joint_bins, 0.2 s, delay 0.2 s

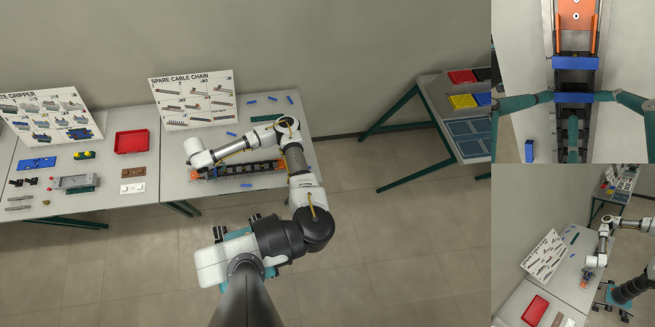R joints 73 18 -97 113 73 -96 135, 428 15 40, -3 -20 -98, 79 -61 10, 48, tips 0 -37 199, 32 21 199, -14 8 195. Torso joints 446. Base. Camera 35 -20 1095, 34 -10 -93, -28 -96 0

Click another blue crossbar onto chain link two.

128 128 128 128 128 128 128 48 128 128 128 128 128 128 128 128 128 128 128 128 128
